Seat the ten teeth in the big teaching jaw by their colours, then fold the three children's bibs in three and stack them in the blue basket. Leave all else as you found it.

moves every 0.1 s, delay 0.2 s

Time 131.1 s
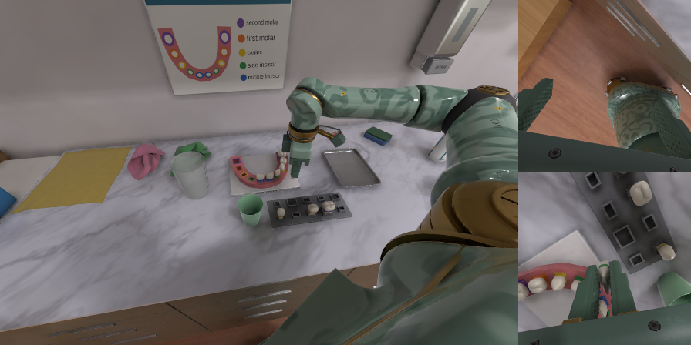C545 R522601352501600500483500401013e592543334 L386617242501600500579500562110e381557170 E462545

R460499515501509501500e462501518
R460500515501509500500
R462501515501508500500
R467509513500507501500
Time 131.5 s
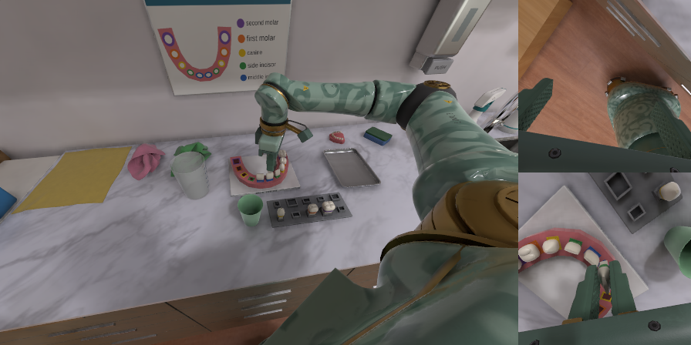C545 R504601359500600500470500405013e575544342 L386617243501600500579500562110e381557171 E462545

R474519510500506501500
R486523506
R496522502
R501514500
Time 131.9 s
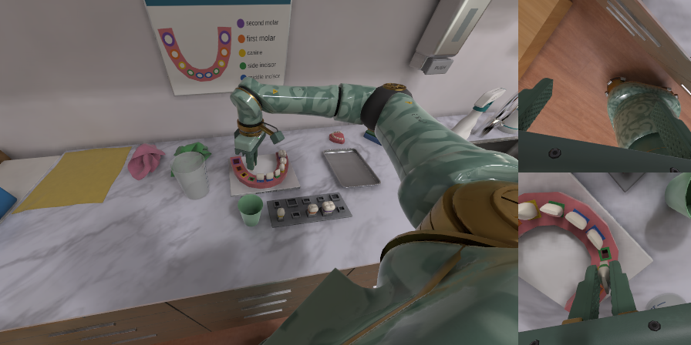C545 R493606363500600499462499408013e564547345 L386617242501600500579500562110e381557171 E462545

hold
hold
hold
R502501499500502500500
R503503499500503500500
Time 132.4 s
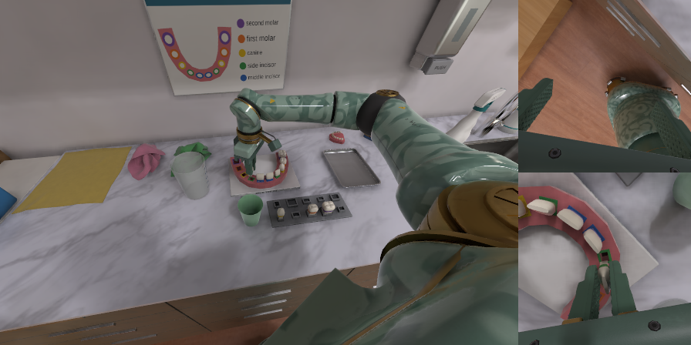C545 R493611363500600500462500408013e563550345 L386617243501600500579500562110e381557171 E462545

R502506499
R501507499
R500507499
R500506500
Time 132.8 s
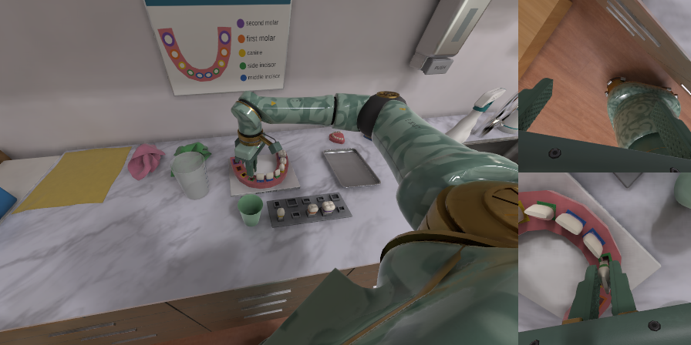C545 R494613363500600500459500409013e564550345 L386617243501600500579500562110e381557171 E462545

R500505500
R500505500
hold
hold
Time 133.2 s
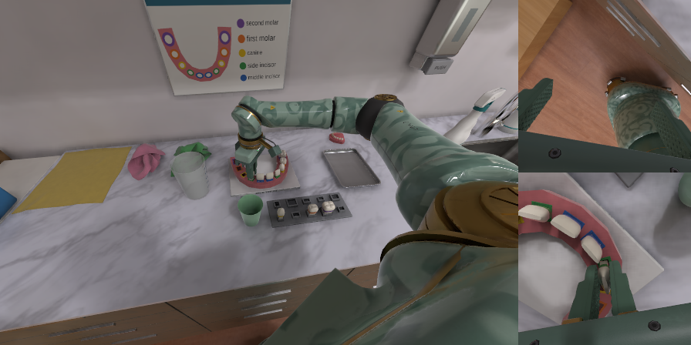C545 R494616363500600500460500409013e563552344 L386617243501600500579500562110e381557171 E462545

hold
R501503500
R501506500
R500507500
R500506500
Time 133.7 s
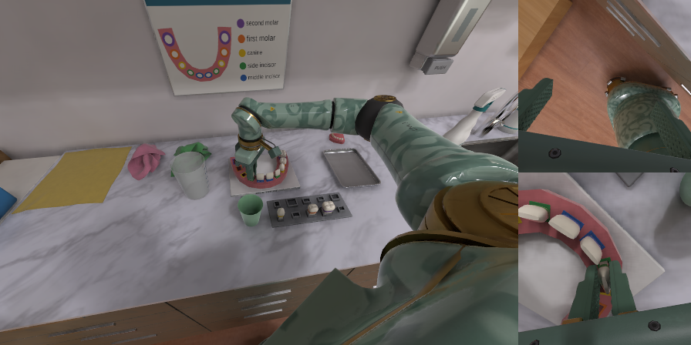C545 R494617363500600500460500409013e563552344 L386617243501600500579500562110e381557171 E462545

R500505500501500500500
R500504500
hold
hold
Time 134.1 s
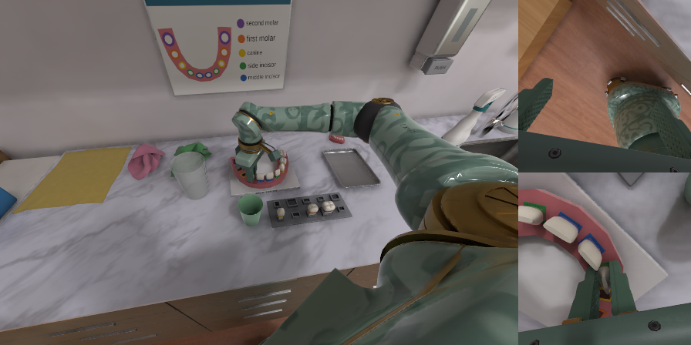C545 R494619363500600500459500409013e563554344 L386617243501600500579500562110e381557171 E462545

R501502500500500500510
R501500500
R500498500
hold
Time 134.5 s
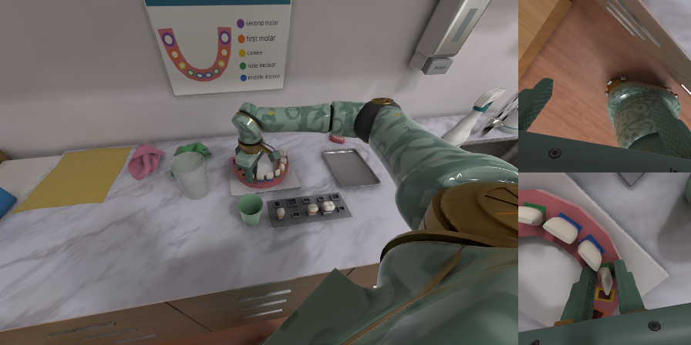C545 R494620363500600500459500409023e563554344 L386617243501600500579500562110e381557171 E462545

hold
hold
R500490500
R501480499
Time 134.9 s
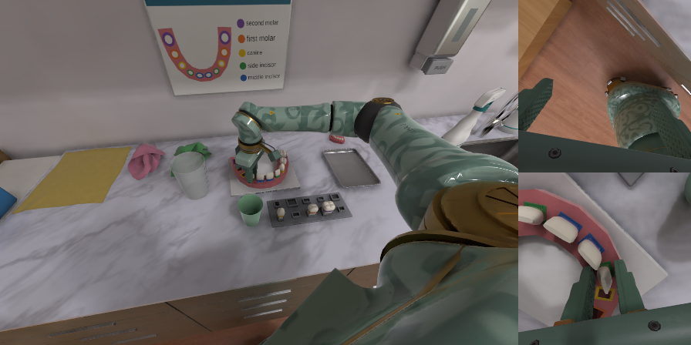C545 R494619363500600500459500409023e563553344 L386617243501600500579500562110e381557170 E462545

R504471495500498500500
R508469488500495500503
R514479478500490500500
R520493469499485500500
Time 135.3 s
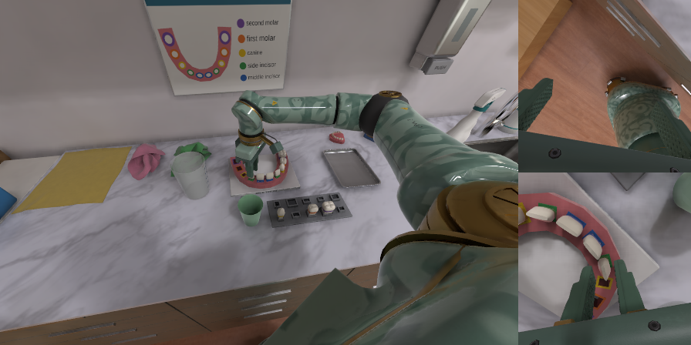C545 R495608361500600501462501407026e566548344 L386617242501600500579500562110e381557170 E462545

R523499465499483499500
R524500464500483499505
R523500465500483500500
R523501464499483500500
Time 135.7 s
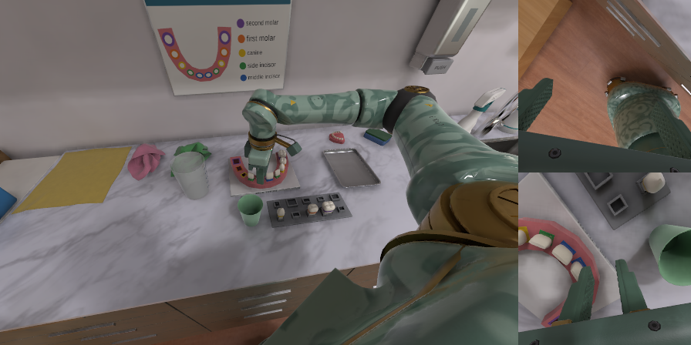C545 R503606349500600501482501402031e574547342 L386617242501600500579500562110e381557170 E462545

R523502464499483499500
R522506467499484499500
R516519476499489500500
R509531486499494500503
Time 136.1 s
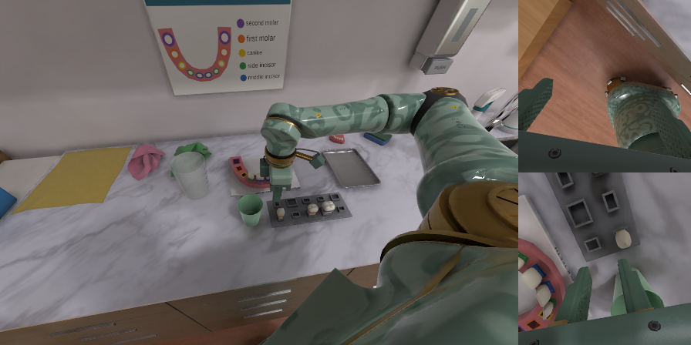C545 R514607333500600501509501400031e586546337 L386617243501600500579500562110e381557171 E462545

R503531494
R501524499500499500500
R500513500
hold
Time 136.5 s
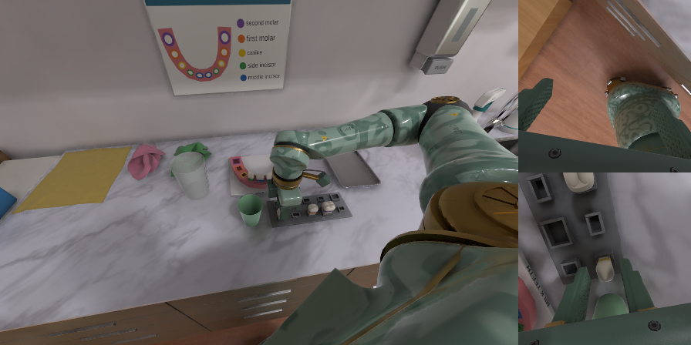C545 R516619329500600500515500401034e587550336 L386617242501600500579500562110e381557170 E462545

R500500499
hold
R501500500500500500492
hold
R500500500500500500492
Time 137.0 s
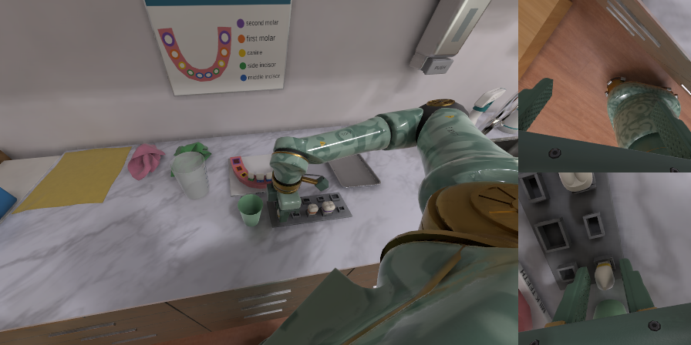C545 R516621329500600500515500401029e587551336 L386617243501600500579500562110e381557171 E462545

hold
R500499500500500500492
hold
R500500500500500500492
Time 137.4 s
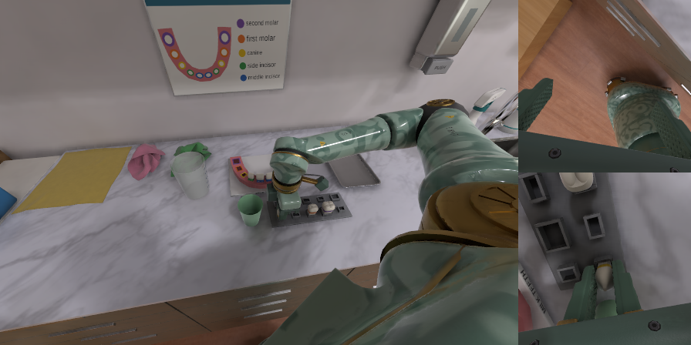C545 R516621329500600500515500401018e587551336 L386617243501600500579500562110e381557171 E462545

hold
hold
R501490499
R501478499
R500467499
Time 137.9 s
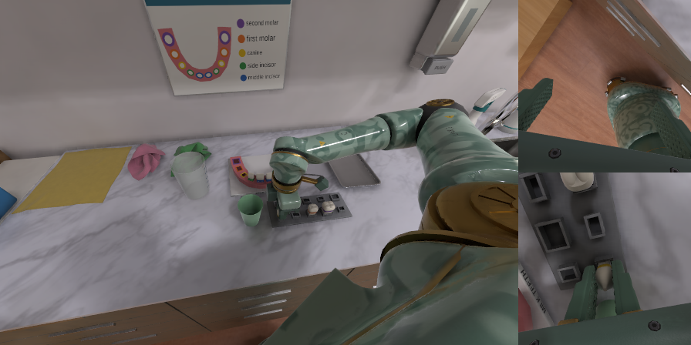C545 R516619329500600500515500401017e587550336 L386617242501600500579500562110e381557170 E462545

R499461501500501500500
R495465507500505500500
R490473514500510500500
R485484520500515500500
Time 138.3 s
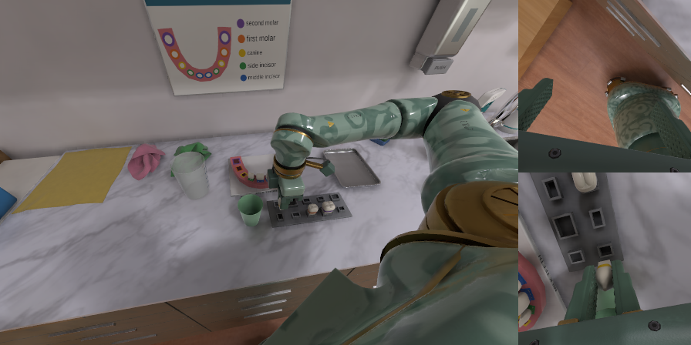C545 R515605330499600500512500401017e588545336 L386617243501600500579500562110e381557171 E462545

R482494523500517500500
R482500524500518500500e481499509
R482500525500518500500
R482499525501518500500
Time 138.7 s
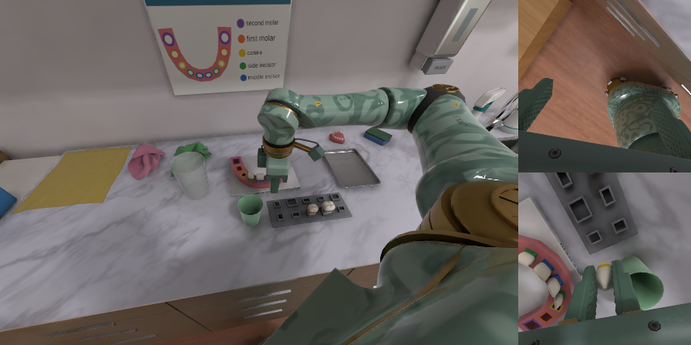C545 R508601339500600500488500401017e581545340 L386617242501600500579500562110e381557171 E462545

R481500525501519500500
R482500525501518501500
R482499524500518501500
R482499524500518500500
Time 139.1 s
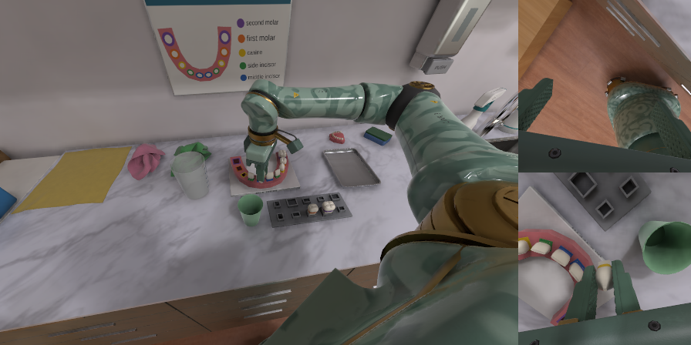C545 R501601349500600500465500406017e574545342 L386617242501600500579500562110e381557170 E462545

R481500524501518500500
R481499525501518500500
R482501524501518501500
R485509522501516501500
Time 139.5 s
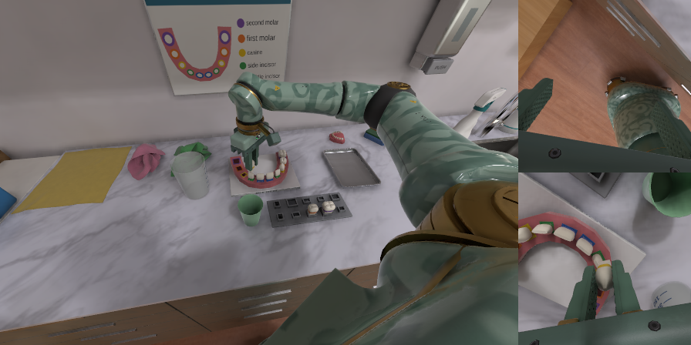C545 R492601361501600500438500421017e563546345 L386617242501600500579500562110e381557170 E462545

R488519517500512500500
R493523510500507500500
R498522503
R501513500
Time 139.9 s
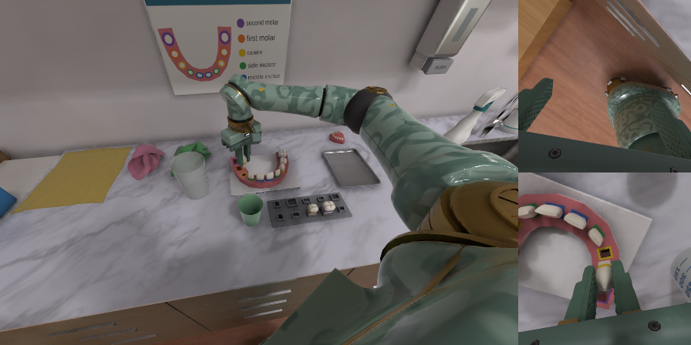C545 R487606368500600499425500433017e557548346 L386617242501600500579500562110e381557170 E462545

R501504499
R500500499
hold
hold
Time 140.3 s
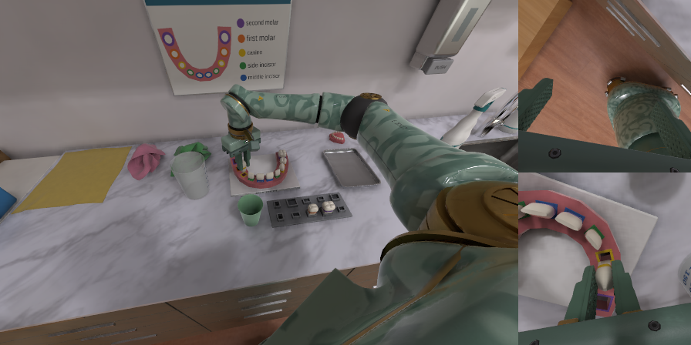C545 R487611368500600500425500434017e556552345 L386617242501600500579500562110e381557170 E462545

R501501499
R501504499500501500500
R501506500
R501507500
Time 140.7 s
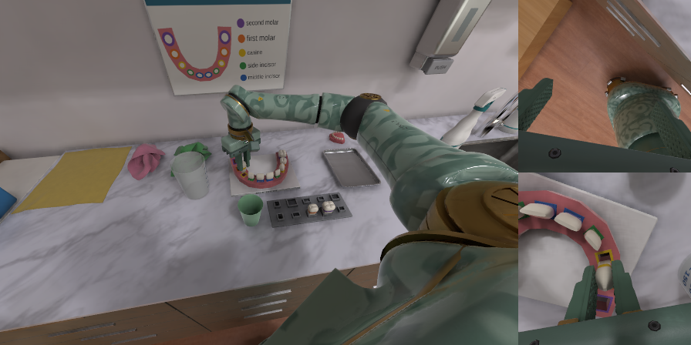C545 R487612368500600500425500434017e556552345 L386617242501600500579500562110e381557170 E462545

R500506500
R500505500
R500505499
R500505499
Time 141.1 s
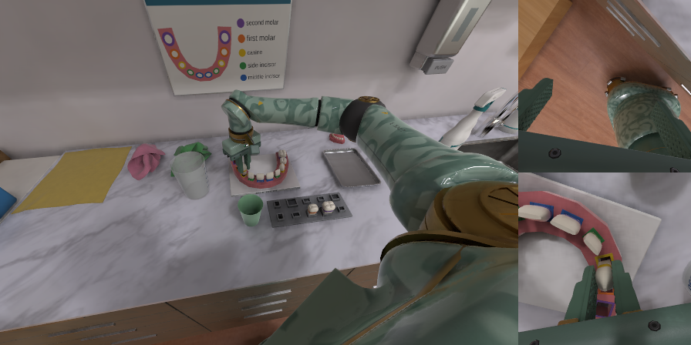C545 R487614368500600500424500435017e556553345 L386617242501600500579500562110e381557170 E462545

R500503500
hold
hold
R500502500
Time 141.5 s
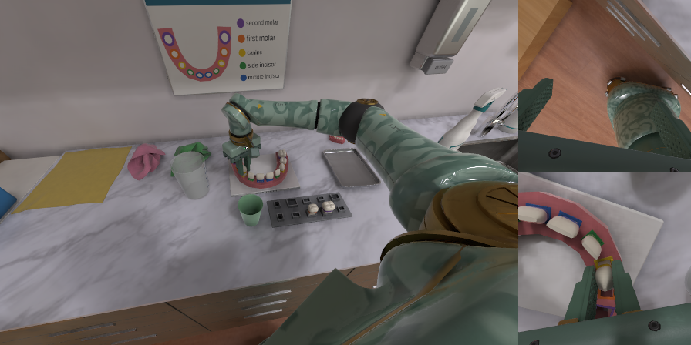C545 R487616368500600499424500435017e555554345 L386617242501600500579500562110e381557171 E462545

R500505500
R500507500
R500507500
R500506500
R500504500
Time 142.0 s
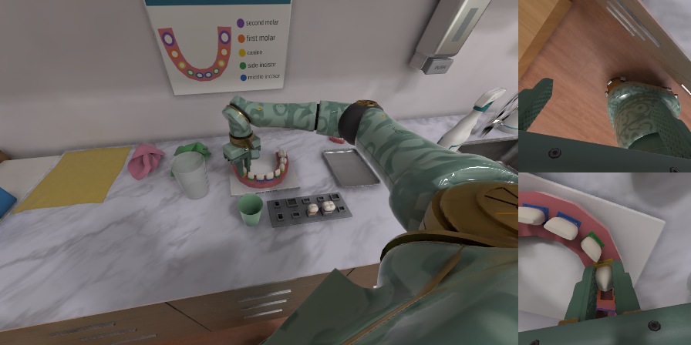C545 R487618368500600500424500435017e555555345 L386617242501600500579500562110e381557171 E462545

R500504500
hold
hold
R500502500500500500510
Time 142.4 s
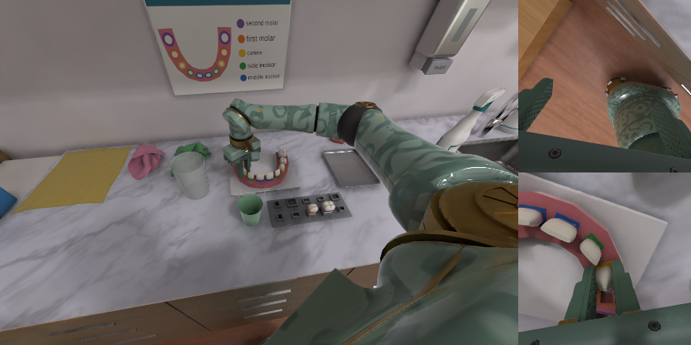C545 R487619368500600500424500435017e555556345 L386617243501600500579500562110e381557171 E462545

R500500500
R500498500
hold
hold
hold
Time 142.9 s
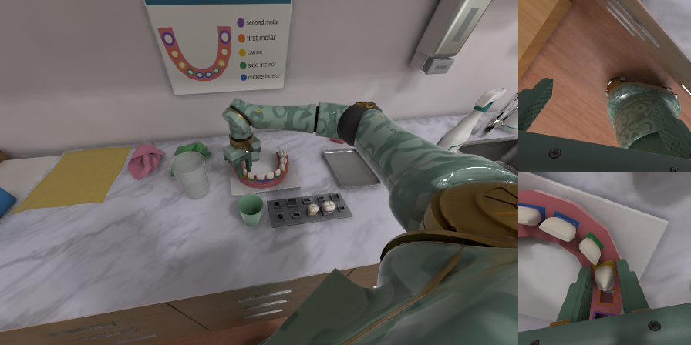C545 R487619368500600500424500435027e555555345 L387617242501600500579500562110e381557170 E462545

hold
hold
R501498500
R500490500
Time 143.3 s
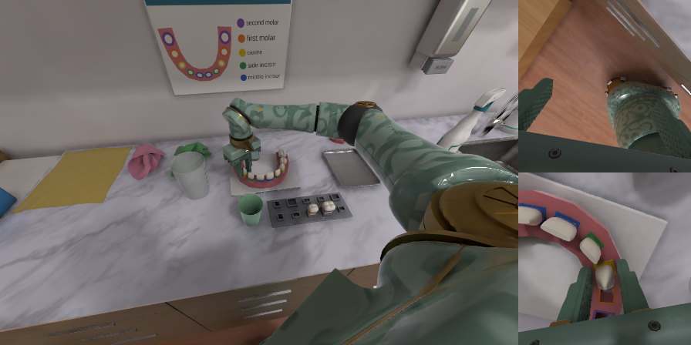C545 R487619368500600500424500435027e555556345 L386617242501600500579500562110e381557170 E462545

R501480499
R505472496500497500500
R511469492500494500500
R520479486500489500500
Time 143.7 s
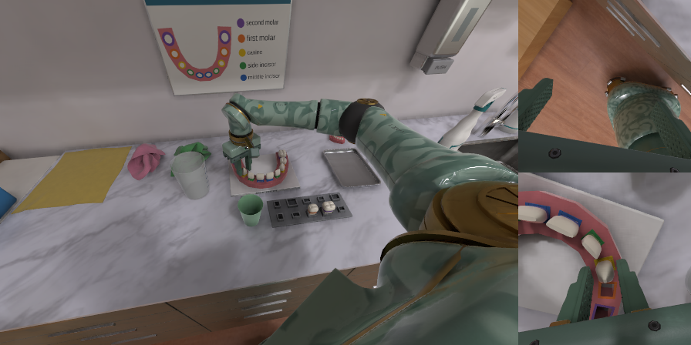C545 R487613368500600500425500434027e557552345 L387617242501600500579500562110e381557170 E462545

R528492481500485500503
R533500478500483500500
R533501478499482500500
R533500478499482499500
